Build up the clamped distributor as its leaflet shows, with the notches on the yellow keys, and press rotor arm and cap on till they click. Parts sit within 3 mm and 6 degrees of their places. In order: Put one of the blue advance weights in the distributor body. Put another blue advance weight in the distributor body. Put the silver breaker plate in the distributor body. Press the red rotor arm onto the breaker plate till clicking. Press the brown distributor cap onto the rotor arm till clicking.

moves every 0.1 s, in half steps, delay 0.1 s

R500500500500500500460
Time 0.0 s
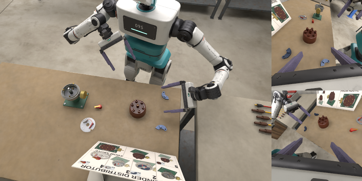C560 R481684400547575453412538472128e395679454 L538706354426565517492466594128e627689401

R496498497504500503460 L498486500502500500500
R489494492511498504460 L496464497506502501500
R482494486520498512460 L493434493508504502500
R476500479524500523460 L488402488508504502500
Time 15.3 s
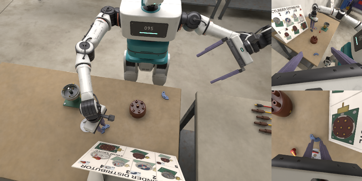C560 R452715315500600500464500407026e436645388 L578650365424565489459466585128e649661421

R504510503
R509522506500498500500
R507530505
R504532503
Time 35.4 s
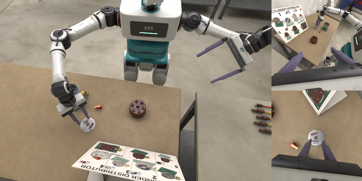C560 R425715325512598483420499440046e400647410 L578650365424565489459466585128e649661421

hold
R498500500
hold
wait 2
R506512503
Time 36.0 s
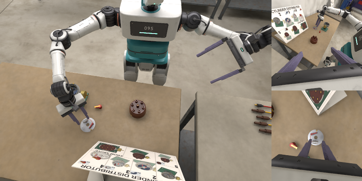C560 R425715325512598483420499440046e400647410 L578650365424565489459466585128e649661421

R509526504
R507534503
R504534503
R500528500
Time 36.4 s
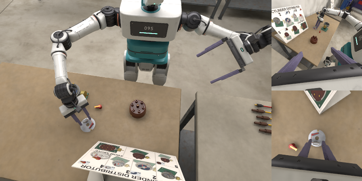C560 R426722326512598483420500440046e400650410 L578650365424565489459466585128e649661421

R498518500500500498460
R500508500500500498460
R500502500500500500460
hold
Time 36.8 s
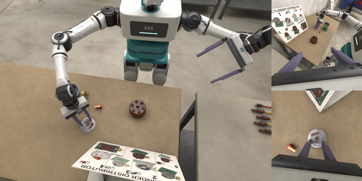C560 R426724326513598483420500440030e400651410 L578650365424565489459466585128e649661421

R500500500500500500470
hold
R500498500
R500490500
R500476500
R500460500
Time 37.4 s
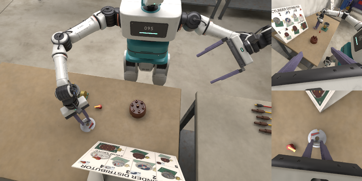C560 R426723326513598483420500440029e400650410 L578650365424565489459466585128e649661421

R500450500
R500448500e503470496
R502456500e503476496
R502474500
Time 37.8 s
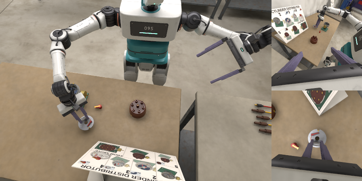C560 R426712326513598483420500440029e400645410 L578650365424565489459466585128e649661421

R500492500
hold
hold
R497490507500508500500
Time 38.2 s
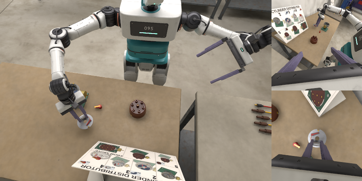C560 R426710326513598483420500440029e400645410 L578650365424565489459466585128e649661421

R493478515500518500500
R487464524500534500500
R484454530500546500500
R484452530500552500500
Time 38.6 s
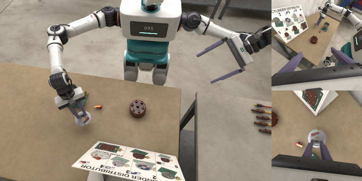C560 R424703331508598480408500461029e396641416 L578650365424565489459466585128e649661421

R485454528502556500500
R485458526502556498500
R485462524500556500500
R485468526500558500500
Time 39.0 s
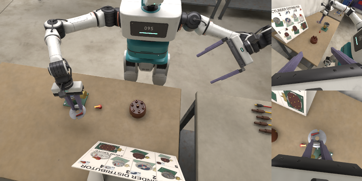C560 R420694336499598479400500503029e394638420 L578650365424565489459466585128e649661421

R487470526500560500500e498478510
R487472526500560500500
R486476528502560500500
R485480528502562498500
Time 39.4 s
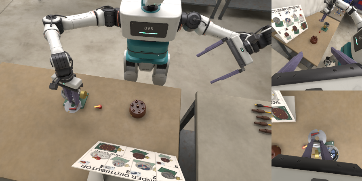C560 R417688342490598482412500547029e393634422 L578650365424565489459466585128e649661421

R485484528500562500500
R485486528500562500500
R486488530500562500500
R486492532500564500500
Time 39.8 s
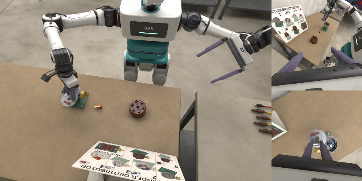C560 R414685349483598488444500583029e393632423 L578650365424565489459466585128e649661421

R485496534500564500500
R485500534502564500500e499492506
R487502536502562500500
R487506536500556500500
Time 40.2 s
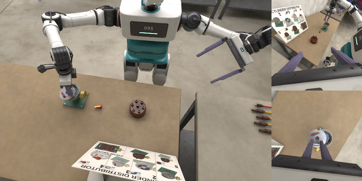C560 R410685356479598498489500599029e392631425 L578650365424565489459466585128e649661421

R487510534500548500500
R491510527502534500500
R495508517500520500500
R498504510500510500500
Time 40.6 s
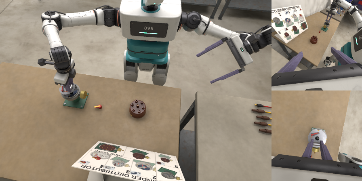C560 R408687362480598503516500599029e391633427 L578650365424565489459466585128e649661421

hold
hold
hold
R500514498
R500528498
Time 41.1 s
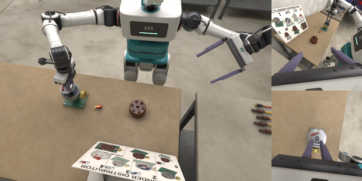C560 R408687363480598504518500598029e391633427 L578650365424565489459466585128e649661421

R500532500
R500528500
R500522500
R500518500
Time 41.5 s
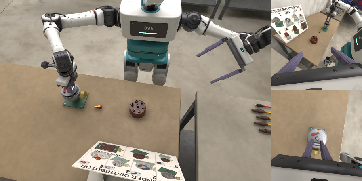C560 R408694362480598504518500598029e390636427 L578650365424565489459466585128e649661421

R500516500
R500516500
R500514500
R500508500
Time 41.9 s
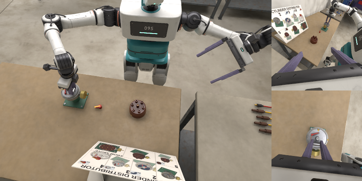C560 R408698363480598504518500598029e390637428 L578650365424565489459466585128e649661421

R500504500
hold
hold
R500504500500500500514
R500504500500500500505
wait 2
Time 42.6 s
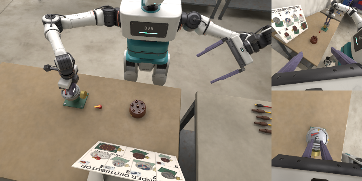C560 R408698362480598504518500598029e390637428 L578650365424565489459466585128e649661421

hold
R500500500
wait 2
R500494500
R502484498
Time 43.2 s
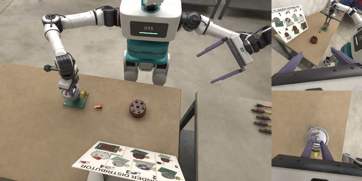C560 R408698362480598504518500598034e390637428 L578650365424565489459466585128e649661421

R515468495499496504500
R534454490497490506504e516472483
R569460483496480511500
R597476474495470515500
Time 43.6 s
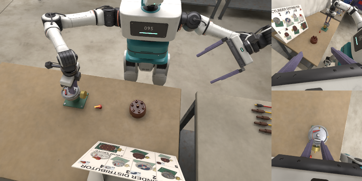C560 R417690360475597500510503600034e393632423 L578650365424565489459466585128e649661421

R608498466497464518500
R605520463498460520500
R586552466498458522500
R563576467498458522500e551516445
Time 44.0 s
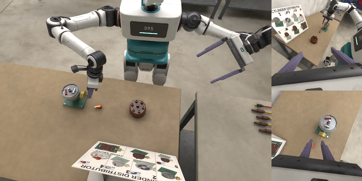C560 R439694353462592488479504598038e406630408 L578650365424565489459466585128e649661421

R533586476499464518500e533520464
R507584485500474512500
R493564493500484508500
R490538498501492504500
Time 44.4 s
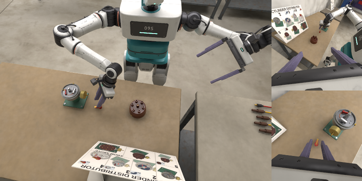C560 R442712349455587480459500591038e411635402 L578650365424565489459466585128e649661421

R494516499500496500500
hold
hold
hold
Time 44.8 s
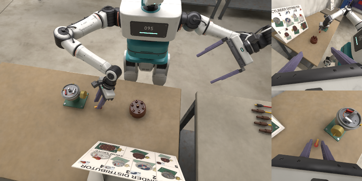C560 R442714349455587479458500591038e411636402 L578650365424565489459466585128e649661421

R504514503
R507530505500498500500
R507538505
R504536501
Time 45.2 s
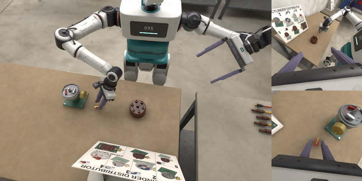C560 R443719350455587479457500590038e411639401 L578650365424565489459466585128e649661421

R502530500
R500520500500500500462
R500510500
hold
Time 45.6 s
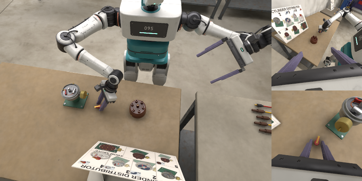C560 R443724350455587479457500590034e412641400 L578650365424565489459466585128e649661421

R500500500
hold
hold
R500498500
R500490500
